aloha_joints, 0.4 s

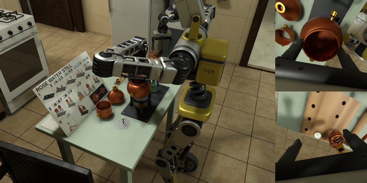R joints 90 94 -97 127 -94 85 -88, 300 -380 173, 0 0 -100, 85 52 0, 108. L joints 104 35 -99 135 -82 82 17, 273 92 223, 0 1 -100, -99 -13 0, 87. Torso joints 458. Base. Camera -114 1033 945, 30 -72 -62, -92 -39 0
[1.823, 0.604, -1.726, 2.362, -1.430, 1.425, 0.290, 0.79, 1.577, 1.644, -1.693, 2.219, -1.643, 1.475, -1.539, 0.98, 0.458, 0.000, 0.000, 0.000]

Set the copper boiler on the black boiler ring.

[1.797, 0.533, -1.746, 2.358, -1.476, 1.393, 0.369, 0.70, 1.576, 1.645, -1.694, 2.219, -1.644, 1.472, -1.541, 0.98, 0.459, 0.000, 0.000, 0.000]
